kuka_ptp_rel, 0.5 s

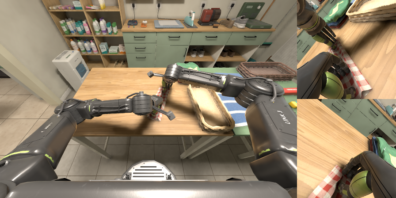R joints 83 30 -91 93 48 -75 76, 578 -106 17, 0 0 -100, 99 -11 0, 20, tips 15 27 125, 21 63 125, 4 62 125, -13 62 122, -28 65 109. L joints 63 19 -78 121 32 -88 64, 399 -45 17, 6 -2 -100, -88 46 -6, 35, tips 15 -21 124, 21 -70 125, 4 -71 125, -13 -71 122, -28 -73 109. Torso joints 314. Base. Head 0 50. Camera 99 -1 478, 64 0 -77, 0 -100 0

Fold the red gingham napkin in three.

R: PTP_REL {A1 3.11, A2 0.19, A3 0.83, A4 0.70, A5 3.10, A6 -1.99, A7 -1.12}
R: GRIP(16.0)
R: SET_thumb({thumb_x 0.0, thumb_y 3.2, thumb_z -0.4})
R: SET_index({index_x 0.7, index_y -3.2, index_z 0.0})
R: SET_middle({middle_x 0.1, middle_y 1.2, middle_z 0.9})
R: SET_ring({ring_x 0.0, ring_y 0.9, ring_z 0.1})
R: SET_little({little_x -0.2, little_y -0.2, little_z 0.1})
L: PTP_REL {A1 -0.01, A2 0.07, A3 0.06, A4 -0.13, A5 0.26, A6 0.08, A7 -0.17}
L: GRIP(13.8)
L: SET_thumb({thumb_x 0.0, thumb_y -21.4, thumb_z -2.9})
L: SET_index({index_x 0.0, index_y 8.4, index_z -1.1})
L: SET_middle({middle_x 0.0, middle_y 6.0, middle_z -0.9})
L: SET_ring({ring_x 0.0, ring_y 6.3, ring_z 0.0})
L: SET_little({little_x -0.1, little_y 6.4, little_z 0.0})
